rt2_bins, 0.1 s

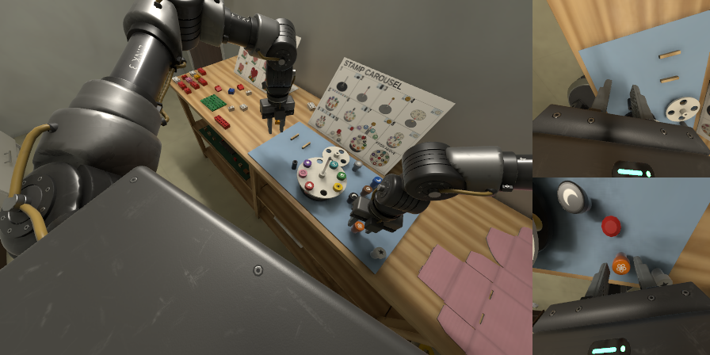R 422 -109 54, 0 0 -100, 13 -99 0, 43. L 580 295 135, 0 0 -100, 70 -71 0, 34. Camera 110 38 597, 47 30 -83, 54 -84 0

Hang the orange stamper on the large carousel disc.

0 128 128 128 128 128 128 196 128 128 128 128 128 128 177
